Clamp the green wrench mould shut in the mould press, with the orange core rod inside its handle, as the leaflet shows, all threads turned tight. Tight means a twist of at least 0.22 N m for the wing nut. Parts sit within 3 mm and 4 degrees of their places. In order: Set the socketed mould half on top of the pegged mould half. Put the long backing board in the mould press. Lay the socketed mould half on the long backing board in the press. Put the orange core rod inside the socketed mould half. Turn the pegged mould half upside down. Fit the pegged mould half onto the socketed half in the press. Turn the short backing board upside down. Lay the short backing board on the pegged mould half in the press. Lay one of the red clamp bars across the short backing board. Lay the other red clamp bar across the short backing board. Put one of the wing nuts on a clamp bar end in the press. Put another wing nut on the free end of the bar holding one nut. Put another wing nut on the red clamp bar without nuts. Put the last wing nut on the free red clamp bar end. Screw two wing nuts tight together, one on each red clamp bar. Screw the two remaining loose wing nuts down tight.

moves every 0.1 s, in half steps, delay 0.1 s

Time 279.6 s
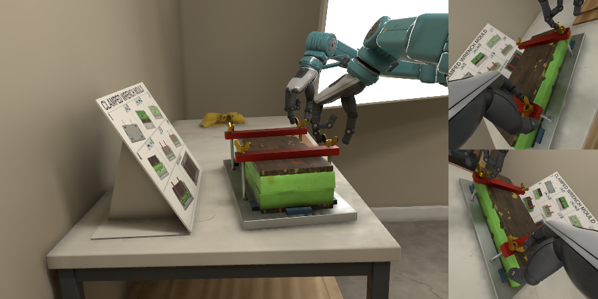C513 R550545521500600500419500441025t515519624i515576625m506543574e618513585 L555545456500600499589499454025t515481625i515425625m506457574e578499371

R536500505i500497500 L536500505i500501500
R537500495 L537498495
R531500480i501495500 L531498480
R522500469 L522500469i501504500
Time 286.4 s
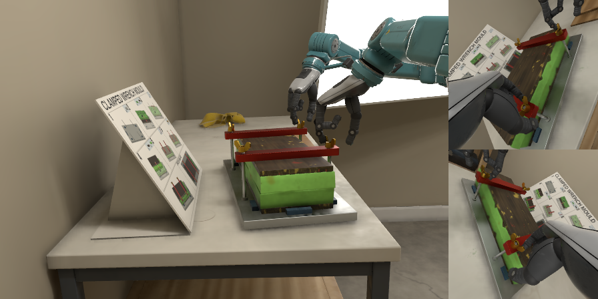C513 R552545521499600500419500441026t515519624i515576626m506543574e620514586 L557545456500600500589500454025t515480625i515424625m506457574e577500371

R510500503
Ri501493499 Li501505500
Ri501493500
hold
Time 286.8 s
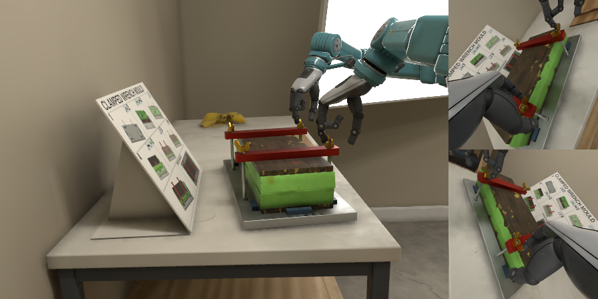C513 R553545522500600500419500441025t515519624i515575625m506543574e622514586 L558545457500600500589500454026t515480625i515424626m506457574e577500372

R506502500i501494500 L508500502i501505499
R515502500 L514500502
R520502498 L519500500i501505499
R521502492 L521498494e505490497
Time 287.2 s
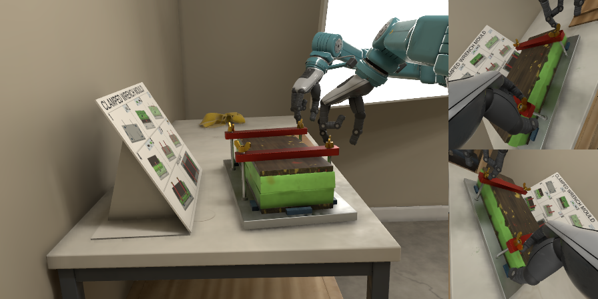C513 R554545522499600500419500441024t515519624i515573626m506543574e622514587 L559545457500600500589500454025t515480625i515424625m506457574e577500372

R518500489i501496499 L518498489i501506500
R514500488 L514500488i501507500
R510500486 L510500488i501509499
Li501511499
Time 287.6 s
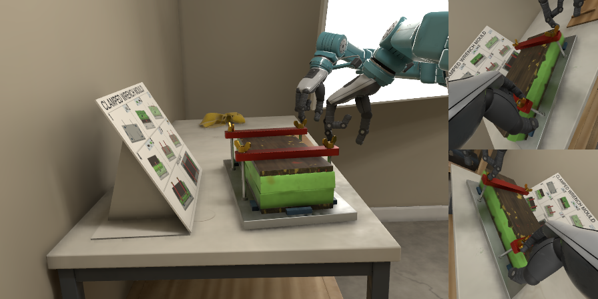C513 R557545521499600500419500442024t515519624i515573625m506543574e623514587 L562545455500600500588500453027t515480625i516421626m506457574e578499370

R506500494 Li500511499
Ri502498500
Li500511498
Ri502499500
